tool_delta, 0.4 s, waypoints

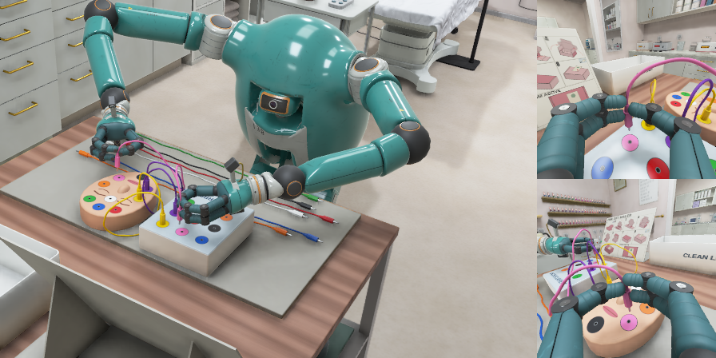R -271 793 1321, 20 8 -98, -98 5 -20, 0, tips 0 -10 129, 12 3 132, -12 11 131. L -110 776 1111, -93 12 -33, -32 9 94, 2, tips 0 11 131, 12 -8 129, -12 -9 133. Base. Camera 912, 5 53 85, 100 -9 0

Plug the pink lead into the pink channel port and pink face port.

R481499499499499503499t500507496i500493496m500494497 L482502501499489504498t500492495i500500500m500512494 B500500500
